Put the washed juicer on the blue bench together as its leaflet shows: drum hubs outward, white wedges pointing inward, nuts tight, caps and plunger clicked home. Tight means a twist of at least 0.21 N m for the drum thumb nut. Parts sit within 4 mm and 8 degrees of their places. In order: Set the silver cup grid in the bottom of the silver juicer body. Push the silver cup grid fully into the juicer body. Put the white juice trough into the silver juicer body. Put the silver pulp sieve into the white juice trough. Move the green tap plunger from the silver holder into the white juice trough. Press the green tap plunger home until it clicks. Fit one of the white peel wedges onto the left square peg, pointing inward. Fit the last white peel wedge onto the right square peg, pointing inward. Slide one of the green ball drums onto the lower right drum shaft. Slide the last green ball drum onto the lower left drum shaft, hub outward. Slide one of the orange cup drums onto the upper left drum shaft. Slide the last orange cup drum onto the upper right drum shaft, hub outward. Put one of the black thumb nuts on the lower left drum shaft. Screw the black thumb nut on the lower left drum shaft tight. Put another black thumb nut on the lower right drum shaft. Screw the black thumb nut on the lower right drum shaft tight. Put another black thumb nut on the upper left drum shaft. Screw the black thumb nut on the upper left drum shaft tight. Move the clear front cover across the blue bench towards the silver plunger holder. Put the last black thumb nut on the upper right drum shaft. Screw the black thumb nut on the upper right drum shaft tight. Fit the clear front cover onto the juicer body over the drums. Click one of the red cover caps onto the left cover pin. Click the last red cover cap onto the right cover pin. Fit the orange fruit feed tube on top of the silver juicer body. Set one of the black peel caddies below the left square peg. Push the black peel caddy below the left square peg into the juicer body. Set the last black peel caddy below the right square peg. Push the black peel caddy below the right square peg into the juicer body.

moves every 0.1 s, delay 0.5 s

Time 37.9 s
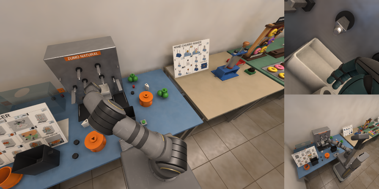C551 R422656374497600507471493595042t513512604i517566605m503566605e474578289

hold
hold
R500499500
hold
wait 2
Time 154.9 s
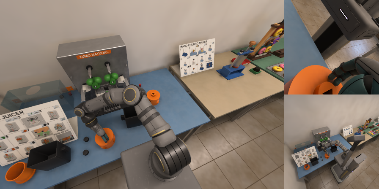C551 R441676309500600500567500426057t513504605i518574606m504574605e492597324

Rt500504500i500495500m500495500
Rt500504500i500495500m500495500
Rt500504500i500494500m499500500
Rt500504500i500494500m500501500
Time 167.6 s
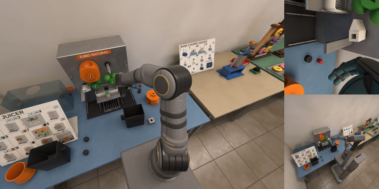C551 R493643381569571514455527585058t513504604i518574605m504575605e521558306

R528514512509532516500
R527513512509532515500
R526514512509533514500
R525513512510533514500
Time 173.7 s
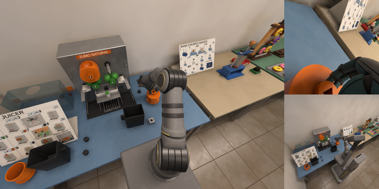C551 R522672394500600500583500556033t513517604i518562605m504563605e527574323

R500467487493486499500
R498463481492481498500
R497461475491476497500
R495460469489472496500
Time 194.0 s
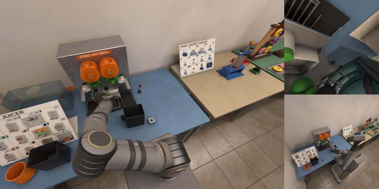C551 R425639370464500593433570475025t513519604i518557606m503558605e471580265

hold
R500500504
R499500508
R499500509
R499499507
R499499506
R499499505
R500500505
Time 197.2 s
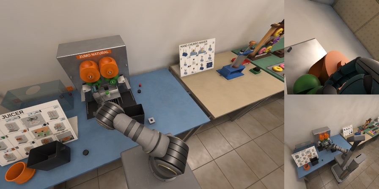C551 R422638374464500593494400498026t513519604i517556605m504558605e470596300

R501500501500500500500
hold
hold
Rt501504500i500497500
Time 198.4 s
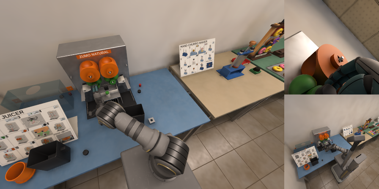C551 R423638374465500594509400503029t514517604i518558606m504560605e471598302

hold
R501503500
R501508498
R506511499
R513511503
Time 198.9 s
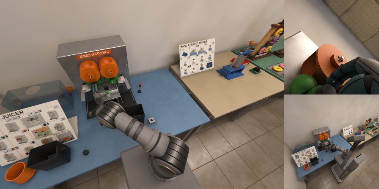C551 R423638374465500594509400503039t514514604i518565606m504565605e471598302

R517512506
R517517506m499499500
R510521504i499494499
R500523500i499491499
R489520495i500489499
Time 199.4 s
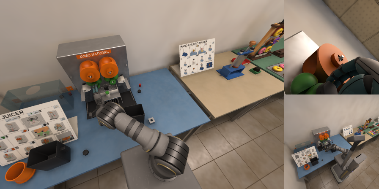C551 R423640373465500594509400503040t513513604i518566606m504566605e471600302

R481513492i501489499
R475504490i502493500
R475497490
R477490492i501502501
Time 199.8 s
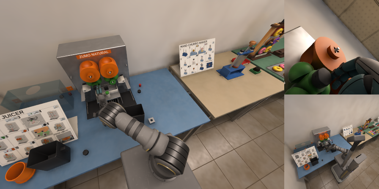C551 R427645375465500594509400503044t513513604i517573606m503566605e471603304

R479483494i501504501
R488477498i500504500m502508501
R501476503i500503500m502511502
R512480508m502512502
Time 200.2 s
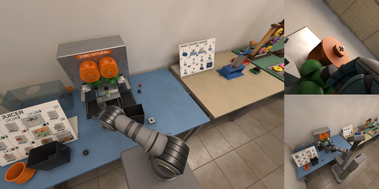C551 R423650373465500594509400503037t513513604i517561604m502565605e470609303

R521486511m501513503
R527493513m501511502
R528501513m499504501
R524508510m499499500
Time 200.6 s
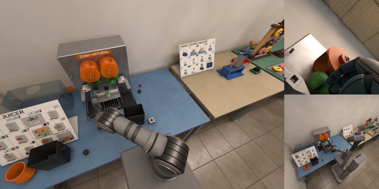C551 R417646370465500594509400503035t513513604i518564605m503558603e469607301

R519515508m497495500
R511521505i498493500m498494499
R500523501i499490500
R489520497i500489499m500497499
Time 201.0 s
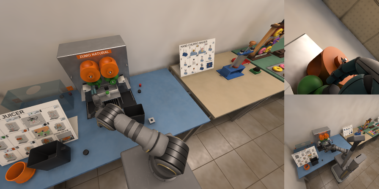C551 R421641372464500593508400503043t513513604i518566605m506573606e470601302

R480513493i501489499
R475505491i502492499
R475497491
R478490492i501502501
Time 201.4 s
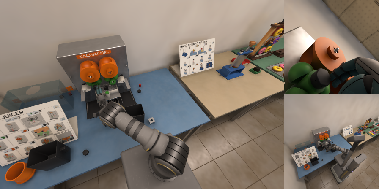C551 R427645375465500594509400503045t513513604i517573605m504569606e471603304

R481482494i501505501m501505502
R490478498i500505501
R501477503m500509503
R512480507m500510502
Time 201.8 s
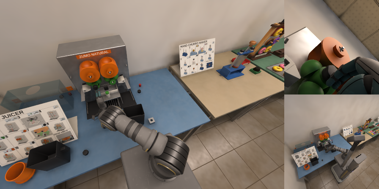C551 R423650373465500594509400503037t513513604i517560604m503565605e470609303

R521486511i500501500m499511502
R524490512m499509501
R518489513
R509489509m499498500
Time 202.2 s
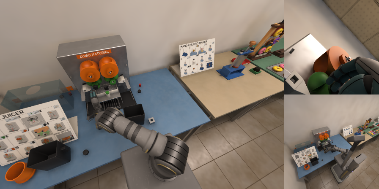C551 R417646370465500594509400503036t513513604i518564605m504560604e469607301

Rm499495500
R502495502m500495499
Rm500496499
R501499501
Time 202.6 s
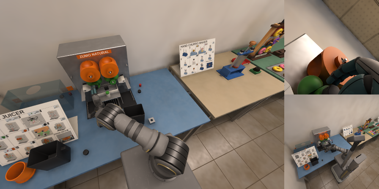C551 R421641372465500593508400503043t513513604i518566606m504572606e470601302

hold
R501500501501500497500
R501500500508500478500
R500499500516500457500
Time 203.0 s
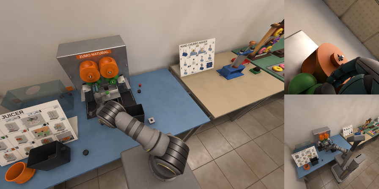C551 R423638374465500593509400503041t513513604i518566606m503568606e471599303

R500500500522500441500
R501499500525500434500e494478473
R502500500526500432500
R502500500526500431500
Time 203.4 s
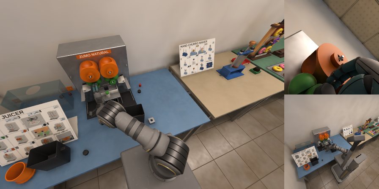C551 R423638374465500594506400503041t513513604i518566606m503566605e471598303

R502500501526500431500
R502500501526500431500e500476459
R503500501526500431500
R503500501526500432500
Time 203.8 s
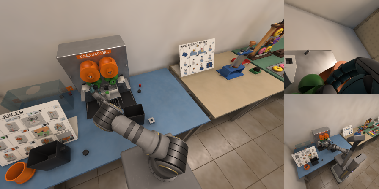C551 R422639374464500593445419479041t513513604i518566606m503566605e470594297

R503499501526500432500e502488457
R503499501525501435500
R503497501518501453500
R502497501510501474500
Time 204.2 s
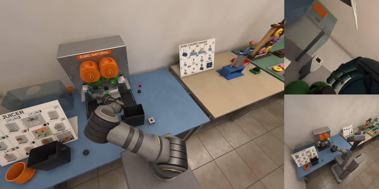C551 R422639374464500593407490464041t513513604i518566606m503566605e469586285

hold
hold
hold
hold
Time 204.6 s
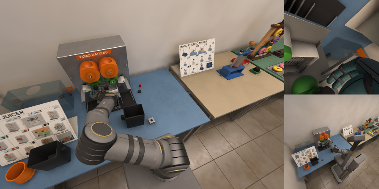C551 R423640374463500593430565472041t513513604i518566606m503566605e469581272

Rt500505500i500495500m500495500
hold
Ri500494500m500495500
Rt499501500i500494500m500495500
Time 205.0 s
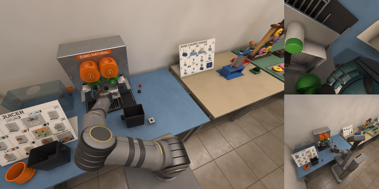C551 R423639374464500593440577477041t513513604i518566606m503566605e470580268

Rt500499500i500494500m500495500
Rt500499500i500494500m500495500
Ri500499500m500495500
Rm500495500
Rt500505500i500495499m500499500
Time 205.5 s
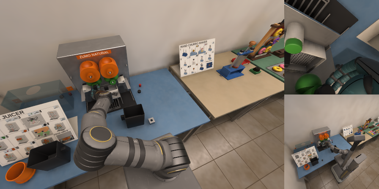C551 R423639374464500593440576477032t513516605i518561606m503561605e470580268

Rt500512498i500490497m500497498
Rt501513498
R501499501t501513497i499490497m500495498
R501500500496500510500t501514497i499490497
R501500500489500529500
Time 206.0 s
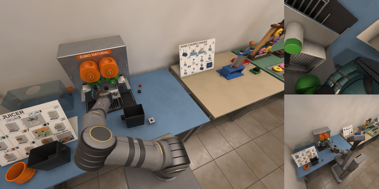C551 R423639374464500593440576477028t513515605i518557606m503555606e470581268

R500499500482500547500i499489497
R500498500479500557500t501514497e498507531
R501498500478500561500t502517496i499489497m501495498
R502498501477500562500t503519495i500488496m501494498
R502497501477500563500t503520495i500487496
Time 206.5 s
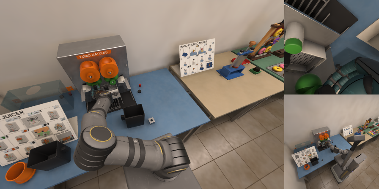C551 R423639374464500593438575476024t513518604i518555605m503555605e470581269

R502497501477500563500t504520495
R503498501477500563500e500525535
R503498501477500563500
R503499501477500563500
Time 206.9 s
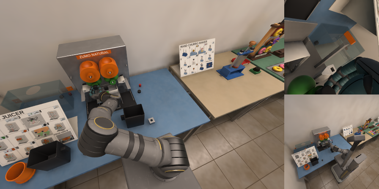C551 R422639374465501594409523465024t512517604i517554605m503555605e469582277

R503499501477500563500
R504500501477500563500
R504500501477500563500
R504500501480500552500t505519495i498487495
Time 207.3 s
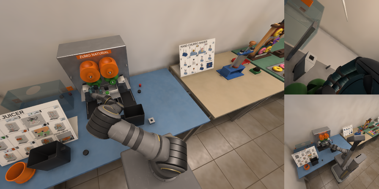C551 R422639374464501593419450469024t512518604i519553605m504555605e469588290

R503500501487501533500
hold
hold
R503501501499500502500
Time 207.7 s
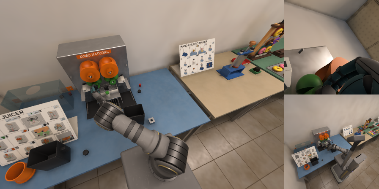C551 R422638374464500593473404490023t511518604i519554606m504555605e470595299

hold
Rt506519495m499493497
R503501500499500503500
R503501500494500515500
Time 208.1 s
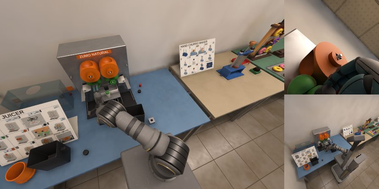C551 R423638374464500593517402507024t512519604i518554605m504555605e472599303

R503501501489500529500
R503501501485500539500
R503501501484500542500
R503501501488500531500
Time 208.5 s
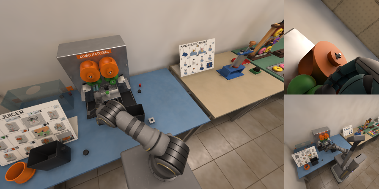C551 R423638374464500593519402507024t512519604i518554605m504555605e472599304

R503501501492500518500t509519495i498486495
hold
hold
hold
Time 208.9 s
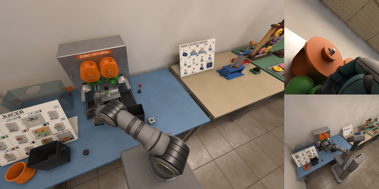C551 R423638374464500593542411516023t511519604i519554605m503555605e472600305

R502501501t507515496i498491497m500494498
R501500501t502505499i499497499m500498499
Rt500499500i500501500m500501500
Rt500499500m500501500
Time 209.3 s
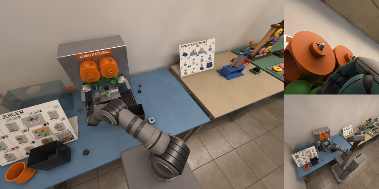C551 R423637375464499593564427524023t511519604i519553605m503556605e473600306

Rt500499500i500502500m500502500
Rt500498500i500502500m500503500
Rt501495500i500507500m500506500
Rt501493500i499513500m500508500
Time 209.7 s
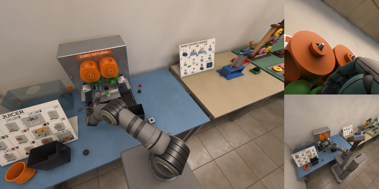C551 R423637375464500593564427524024t511518604i519553605m503556605e473600306

Rt501496500
R501499499t501500500i499505500
R503499494
R505499489
